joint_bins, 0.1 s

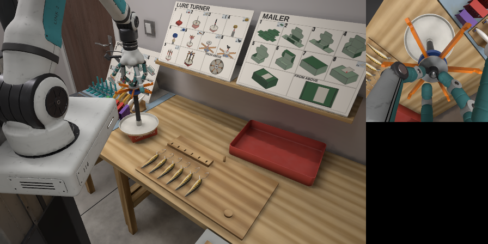R joints -82 29 102 0 48 36, 140 532 1098, 0 0 -100, 70 72 0, 23, tips 0 -16 146, 112 -37 129, 23 12 148, -10 14 147, -113 -37 129. Torso joints 835. Base. Camera 420 -451 1561, -6 83 -56, 100 7 -1

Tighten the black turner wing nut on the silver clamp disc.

128 128 129 128 128 140 13 128 128 128 128 128 128 127 128 128 128 128 128 128 128 128 128 128 128 128
